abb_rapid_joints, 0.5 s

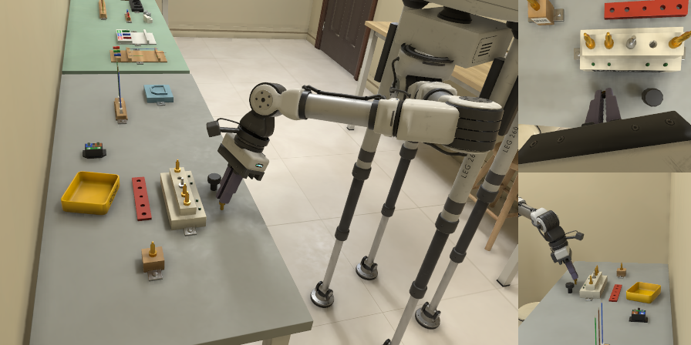R joints -50 104 92 114 -82 -70 120, 769 -72 38, 38 -5 -92, -15 -99 -1, 7. Torso joints 523. Camera 1245 510 590, -59 -60 -54, -76 64 11
MoveAbsJ [-49.6,103.5,92.4,114.2,-81.8,-70.4,120.5], vmax, fine, tool0;
g_MoveTo 6.5;
Set_torso [522.6];

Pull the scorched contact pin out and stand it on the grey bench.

MoveAbsJ [-49.5,103.3,92.6,114.2,-81.5,-70.3,120.4], vmax, fine, tool0;
g_MoveTo 23.5;
